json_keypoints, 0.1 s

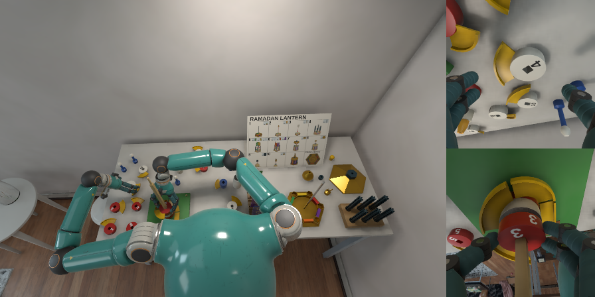R 263 238 91, -41 9 -91, -23 -97 0, 49, tips 0 -33 145, 12 33 146, -12 33 147. L 406 446 67, 35 -24 -91, 57 82 0, 101, tips 0 60 145, 12 -58 147, -12 -58 147. Base. Camera -141 -16 1112, 57 -2 -82, -6 -100 -1
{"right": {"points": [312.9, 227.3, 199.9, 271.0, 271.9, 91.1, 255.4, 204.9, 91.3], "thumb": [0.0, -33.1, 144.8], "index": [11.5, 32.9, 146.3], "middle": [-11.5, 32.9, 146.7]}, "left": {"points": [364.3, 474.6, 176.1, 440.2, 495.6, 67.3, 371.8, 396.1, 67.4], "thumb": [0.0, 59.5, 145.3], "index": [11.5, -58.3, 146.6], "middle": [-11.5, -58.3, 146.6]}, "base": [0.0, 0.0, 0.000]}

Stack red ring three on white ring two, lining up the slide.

{"right": {"points": [311.5, 228.1, 191.6, 268.2, 265.7, 82.7, 255.9, 212.7, 82.9], "thumb": [0.0, -12.1, 138.8], "index": [11.5, 15.3, 142.4], "middle": [-11.5, 14.5, 142.7]}, "left": {"points": [363.9, 474.9, 176.0, 439.9, 495.8, 67.2, 371.5, 396.3, 67.3], "thumb": [0.0, 59.5, 145.0], "index": [11.5, -58.6, 146.5], "middle": [-11.5, -58.6, 146.5]}, "base": [0.1, 0.0, 0.000]}
